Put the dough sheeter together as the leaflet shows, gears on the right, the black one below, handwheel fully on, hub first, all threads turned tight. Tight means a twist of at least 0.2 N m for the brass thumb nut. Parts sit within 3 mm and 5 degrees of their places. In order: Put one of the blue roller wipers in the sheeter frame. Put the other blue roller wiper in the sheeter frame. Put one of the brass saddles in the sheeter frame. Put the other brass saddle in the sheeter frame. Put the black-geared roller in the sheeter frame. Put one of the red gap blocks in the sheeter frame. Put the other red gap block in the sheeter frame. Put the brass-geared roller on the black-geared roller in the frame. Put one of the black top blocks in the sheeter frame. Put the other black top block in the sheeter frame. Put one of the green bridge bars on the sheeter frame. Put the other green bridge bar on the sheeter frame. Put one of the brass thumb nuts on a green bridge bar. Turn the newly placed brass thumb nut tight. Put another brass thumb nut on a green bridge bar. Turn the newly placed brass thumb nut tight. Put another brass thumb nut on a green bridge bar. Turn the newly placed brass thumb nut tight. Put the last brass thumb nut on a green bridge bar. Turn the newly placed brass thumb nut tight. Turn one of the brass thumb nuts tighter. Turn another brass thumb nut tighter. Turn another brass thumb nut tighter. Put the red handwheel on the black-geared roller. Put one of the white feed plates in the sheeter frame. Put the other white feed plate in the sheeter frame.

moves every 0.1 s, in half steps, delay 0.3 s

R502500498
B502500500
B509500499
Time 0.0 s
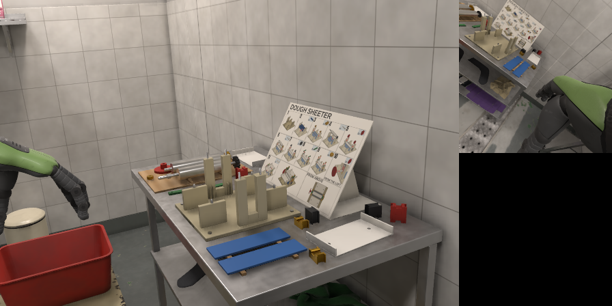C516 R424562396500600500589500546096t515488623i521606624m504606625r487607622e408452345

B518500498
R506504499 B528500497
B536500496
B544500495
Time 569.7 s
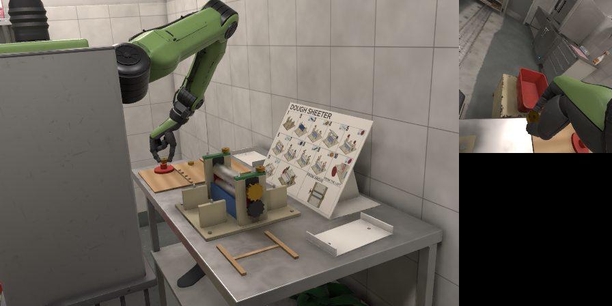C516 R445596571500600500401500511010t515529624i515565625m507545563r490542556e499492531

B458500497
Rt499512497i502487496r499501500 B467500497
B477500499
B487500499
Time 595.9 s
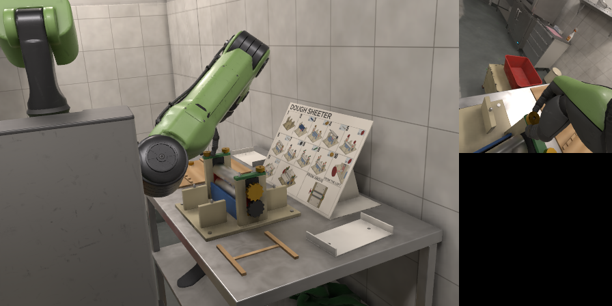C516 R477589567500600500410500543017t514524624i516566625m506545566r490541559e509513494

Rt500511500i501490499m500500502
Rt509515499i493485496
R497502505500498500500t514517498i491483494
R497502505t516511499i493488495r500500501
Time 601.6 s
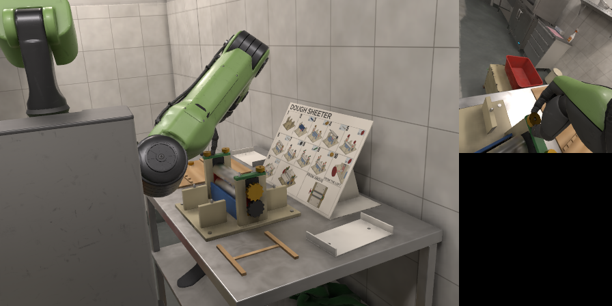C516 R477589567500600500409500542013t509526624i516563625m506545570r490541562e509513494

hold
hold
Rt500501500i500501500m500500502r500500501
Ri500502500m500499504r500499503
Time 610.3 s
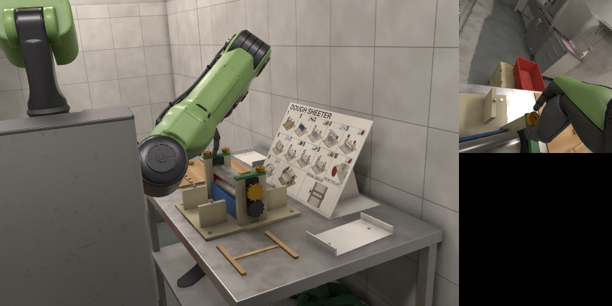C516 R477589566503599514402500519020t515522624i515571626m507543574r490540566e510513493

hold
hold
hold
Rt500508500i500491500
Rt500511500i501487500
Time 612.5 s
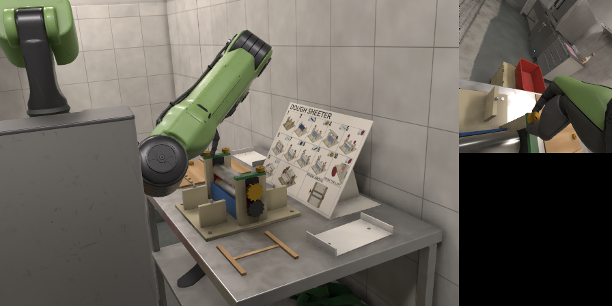C516 R477589566503599515402500518009t515529624i515562625m507544564r490542557e510513493

R498500511493516504500
R498500511493518504500t502533486m500501500
R500500510491518504500t502532486i505470485r500501500
R500500510490518502500
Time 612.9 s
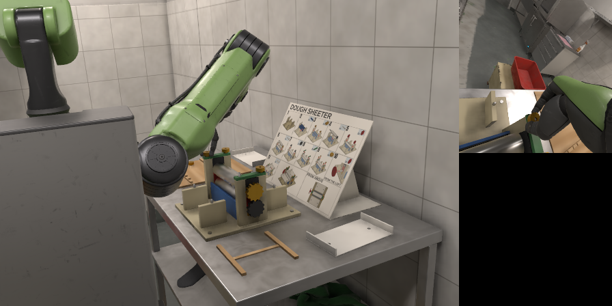C516 R477589566502600507405500531008t517529624i517560625m506544563r490543556e509513494

R501500512491518504500
R501500512493518504500
R501500512493518504500t505532487i505471486
R501500514493518504500t506532487
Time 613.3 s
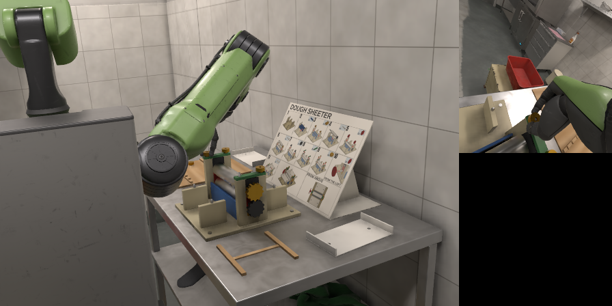C516 R477589566499600499410500543009t514529624i517560625m506545563r490543556e509513494

R501500514493518504500
R503500514493518506500
R503500514493518506500t509531488i505472487
R503500514493518506500
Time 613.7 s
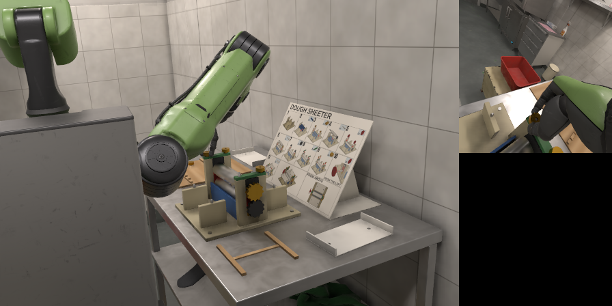C516 R476589566496600493416500554009t512529624i516560625m506545563r490543556e509514494

R503500516493520506500
R503500516493520508500t511530488i504473487
R505500515495516505500i504474488
Rt512530488i504475488
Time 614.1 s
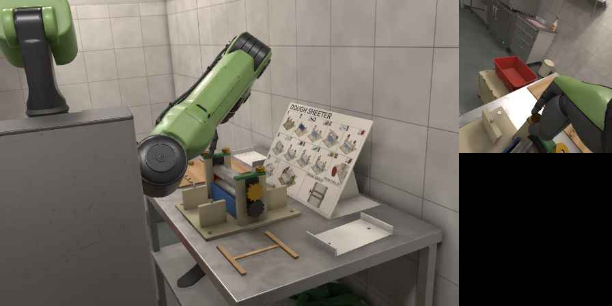C516 R476589566490599487423500564009t511529624i516560625m506545563r490543556e510514494

hold
hold
Rt511530488
R502504508500500500500
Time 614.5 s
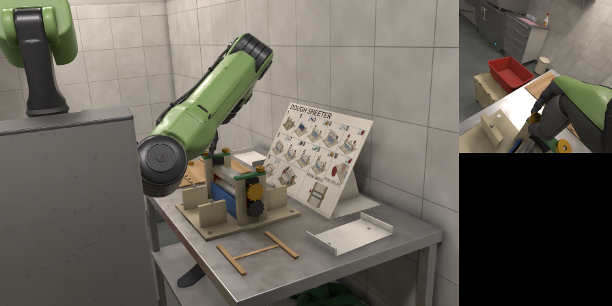C516 R476589566487598485427500568009t512529624i516559625m506545563r490543556e511515494

hold
Rt511531488
hold
R499504506500500500500
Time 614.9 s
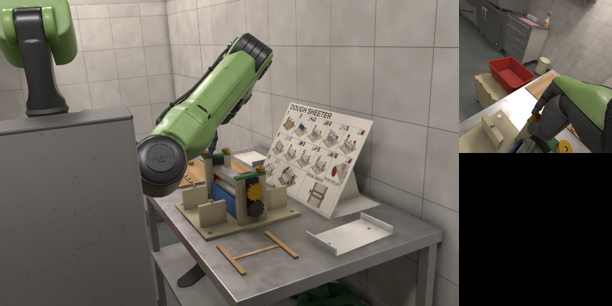C516 R476589566487598485426500567009t513529624i516560625m506545563r490543556e511515494

hold
hold
R499504506t512530488
R499502504500500500500
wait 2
Rt495512495i505475488
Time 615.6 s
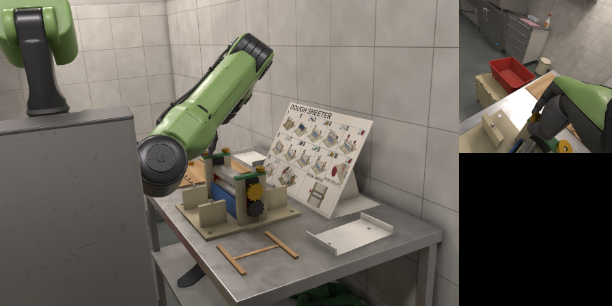C516 R476589566487598485426500567008t513529624i516560625m506545563r490543556e511515494

hold
Ri505476488
R508502507t494507496
hold
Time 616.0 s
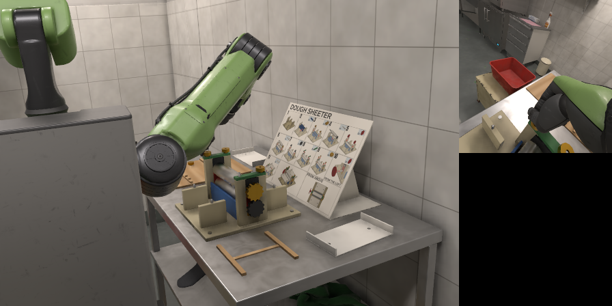C516 R475589566487598485425500567000t525551617i517554623m506545563r490543556e511514494

R508502509500502500500t495505496i504478489
R511500512500504500500t493494501i501492497m500500502r500498503
R514498516502504500500t492477505i498511502m500500505r500499505
Rt491470506i497520503m500499510r500498509
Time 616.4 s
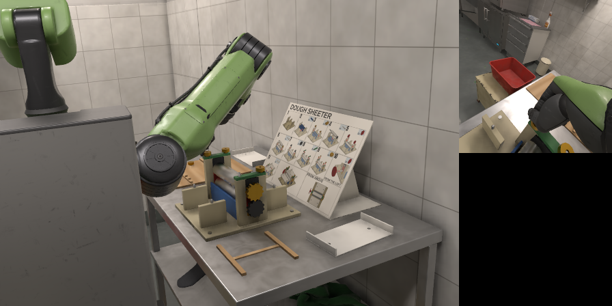C516 R475589566487598485425500567000t524551617i517553624m506545563r490543556e511514494

Rt490467506i497520502m500499508r500498507
R508508510t488471505m500499505
Rt490481502i500504500
Rt498499501i500500501m500500501
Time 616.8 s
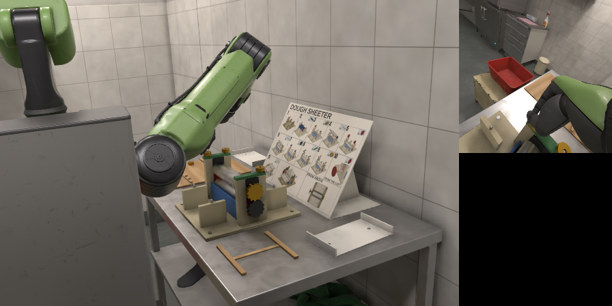C516 R476588566487598486427500568000t525541619i515563626m506545568r490542561e511514494

R492500502t502507500i500499500m500500501
Rt503509500
hold
R499502504
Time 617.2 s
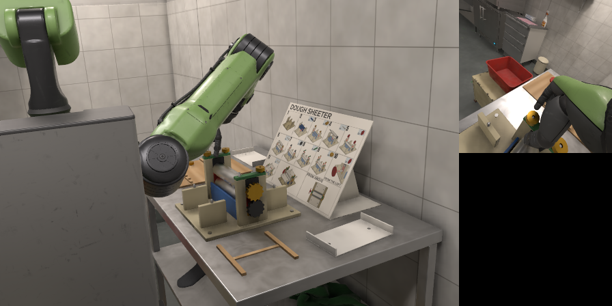C516 R477589567487598486427500569032t512512624i514575627m506544573r490540566e511515494

hold
R499500504
Rt500501500
hold
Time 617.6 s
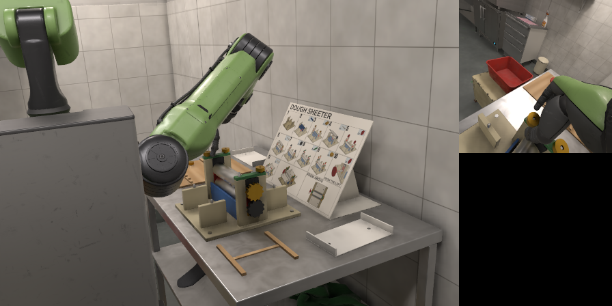C516 R477589567487598486427500568023t515521624i514574627m507544574r490540566e511514494

hold
hold
R498502500505490497500
R498504500513478493500
R498504498515474493500
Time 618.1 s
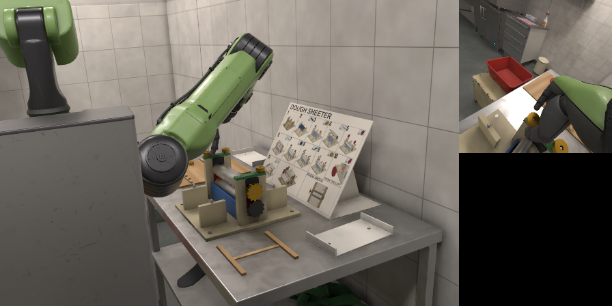C516 R477589567487598486427500568022t515522624i514574627m507544574r490540566e511514494

R498504498515472493500
R498504500514472491500
R496502501514474491500
R496502501515474493500
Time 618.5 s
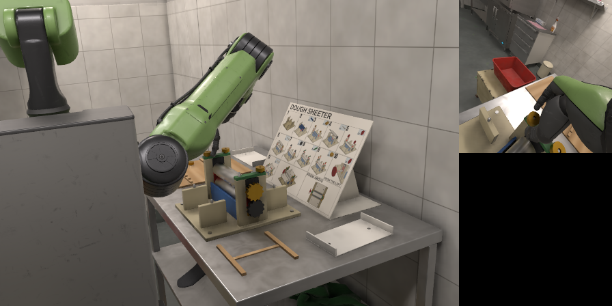C516 R477589566493600493417498556022t515522624i514574627m507544574r490540566e511514493

R498502500515474493500
R498502500515472493500
R497502503515472493500
R495502503515474493500
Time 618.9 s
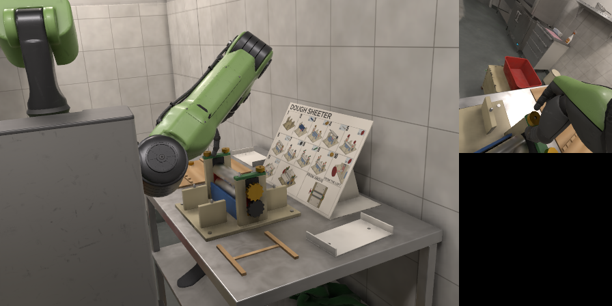C516 R477589566499600503408498540022t515522624i514574627m507544574r490540566e511513493

R495502503515476495500
R497502503509484496500
hold
hold
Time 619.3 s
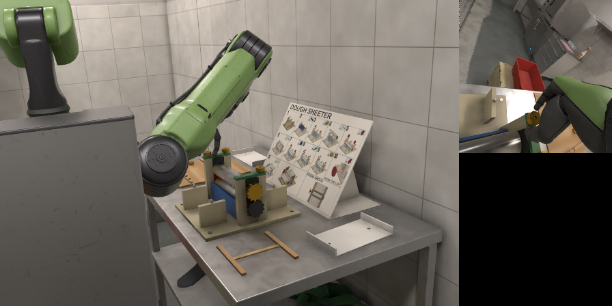C516 R477589566503599516402500518022t515522624i514574627m507544574r490540566e510513493

hold
hold
Rt500502500i500492500
Rt500510501i500491501
Ri500491500
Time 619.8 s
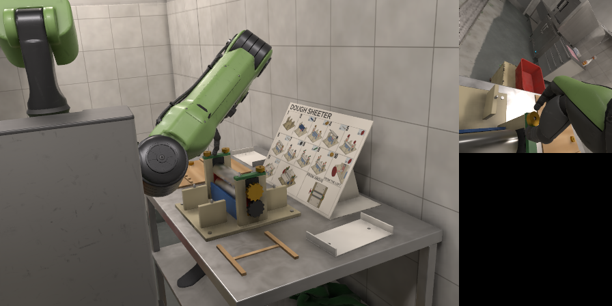C516 R477589566503598519401501513022t515522624i514574627m507544574r490540566e510513493

Rt500510500i500492500
Rt501503498i501490498
Rt501511496i502482495m500500497r500501498
Rt502515494i504479492r500500497
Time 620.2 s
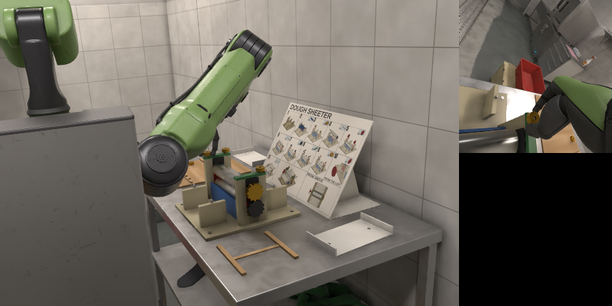C516 R477589566503598519401501513012t515528625i515565627m507544574r490540566e510513493

R499502504t502514496i503483494m500500497r500500497
Ri502485496m500500497r500500497
Rt502519495i503479493m500500497r500500497
Rt503525492i505473489m500500497r500500497
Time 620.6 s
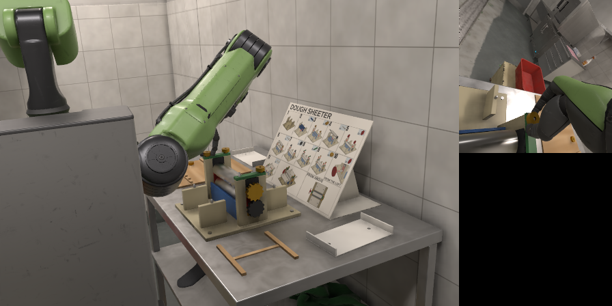C516 R477589566503598519401501513011t515527624i516561626m507544571r490540563e510513493

Rt502518495i503479492m500500497r500501497
R499502506496508501500t502516496i503481493m500500497r500501497
R499500506490514502500t502517495i503480493m500500497
R499500506488516502500t503519495i504478492m500500497r500501498
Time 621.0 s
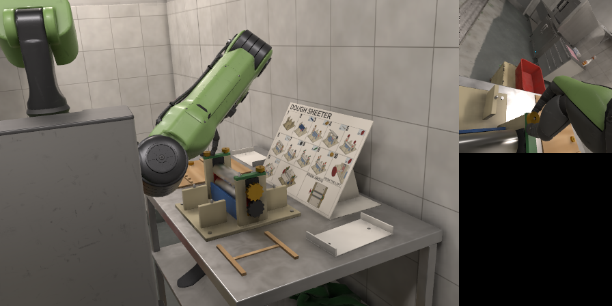C516 R477589566503598519401501513010t515527624i515561627m507544568r490541559e510513493

R500502508490516502500t504521494i504476491
R500500508490516502500t505523493i505474490m500501498r500501499
R500500508490518502500t506524492i505473489r500501499
R500502508490518502500
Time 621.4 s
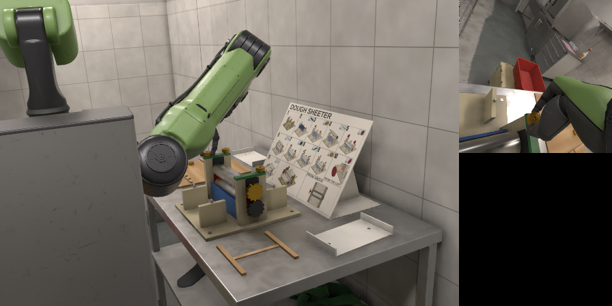C516 R477589566503599511403500524010t513528624i515561627m507544564r490542556e510513493

R500500508490518502500t508523493i505474489
R500500508491518504500t508522494i504474490
R502502510491518504500
R502502508491518504500t510521494i503476491
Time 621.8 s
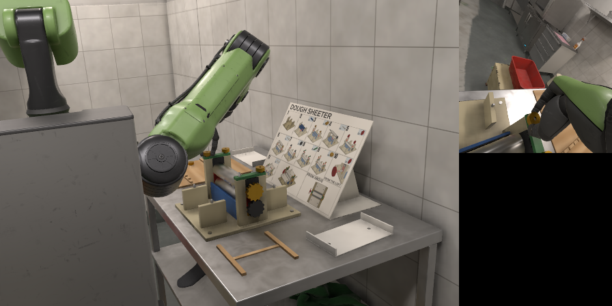C516 R477589566502600505406500534011t511528624i516561627m507545563r490543556e509513494

R499502506491518504500t510519494
R499502506491518504500t510518495i500477491
R500502510493518504500t509516495i502479492
R504502511493518506500t504516495
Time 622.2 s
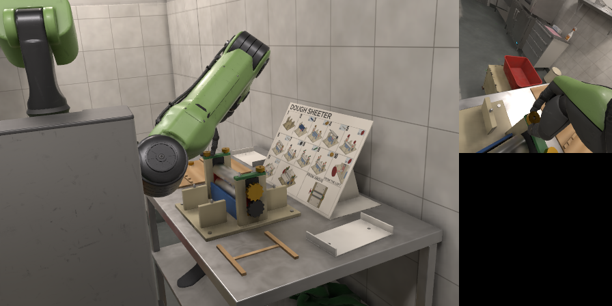C516 R477589566498600497412500547010t513528624i517562627m507545563r490543556e509513494

R504502511493518506500t504518495
R504502509491518506500t504520494i502476491
R502502510491518506500t504521493i501475489
R502502510493518506500i500474489
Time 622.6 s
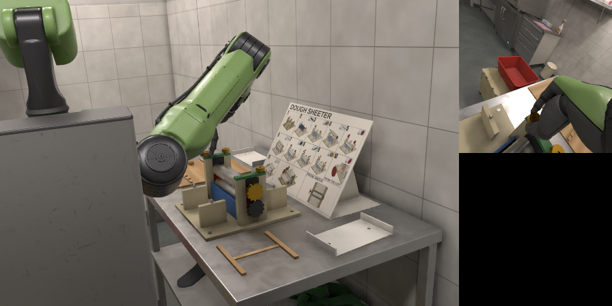C516 R477589566493599491418500558009t517529624i518561627m507545563r490543556e510514494

R502502508493516506500t504516495i496478490
R500500508497510503500t506519494i497476490
Rt508519494i500476490
Rt497512496i504477491
